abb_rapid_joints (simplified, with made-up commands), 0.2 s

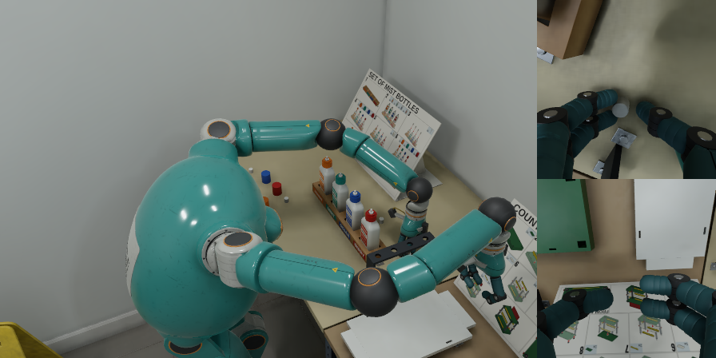R joints 109 71 -73 69 99 -100 -79, 585 -359 1033, 1 -1 -100, -21 98 -1, 22, tips 0 -20 129, 12 19 131, -12 19 130. L joints 106 24 -92 55 -78 73 88, 573 -4 798, -5 -4 -100, 80 59 -6, 17, tips 0 18 146, 12 -17 147, -12 -16 147. Torso joints 432. Base. Camera 52 -1117 2078, 8 77 -63, 98 -17 -8
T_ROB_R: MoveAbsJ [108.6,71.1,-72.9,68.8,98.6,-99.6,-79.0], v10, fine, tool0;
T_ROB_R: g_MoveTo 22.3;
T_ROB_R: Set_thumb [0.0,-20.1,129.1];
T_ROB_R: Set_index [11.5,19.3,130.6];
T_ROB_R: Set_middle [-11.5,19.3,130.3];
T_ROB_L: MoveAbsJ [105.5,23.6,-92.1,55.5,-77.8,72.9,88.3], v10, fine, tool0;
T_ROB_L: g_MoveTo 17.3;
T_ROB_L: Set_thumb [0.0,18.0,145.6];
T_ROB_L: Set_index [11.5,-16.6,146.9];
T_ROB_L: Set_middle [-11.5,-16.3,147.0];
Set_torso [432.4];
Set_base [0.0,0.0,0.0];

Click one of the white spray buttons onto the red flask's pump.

T_ROB_R: g_MoveTo 22.4;
T_ROB_R: Set_thumb [0.0,-20.7,129.2];
T_ROB_R: Set_index [11.5,19.1,130.6];
T_ROB_R: Set_middle [-11.5,18.9,130.6];
T_ROB_L: MoveAbsJ [105.5,23.5,-92.1,55.3,-77.7,73.0,88.2], v10, fine, tool0;
T_ROB_L: g_MoveTo 12.3;
T_ROB_L: Set_thumb [0.0,12.0,143.6];
T_ROB_L: Set_index [11.5,-11.6,144.9];
T_ROB_L: Set_middle [-11.5,-11.3,145.0];
Set_base [-0.1,0.0,0.0];
